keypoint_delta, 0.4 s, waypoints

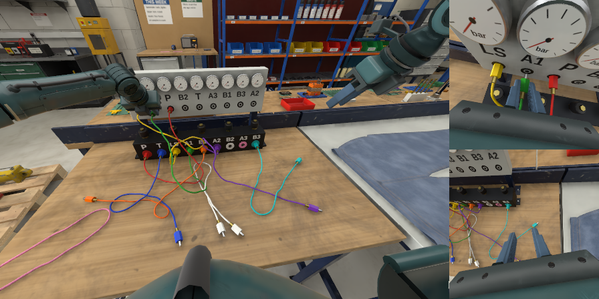R 305 154 394, -20 85 49, 92 -1 39, 32. L -282 259 549, -9 74 67, 99 -1 14, 16. Base. Camera 455, 0 63 77, 100 0 0

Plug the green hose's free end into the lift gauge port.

R500500500 L498502520484499500515499504 B500500500
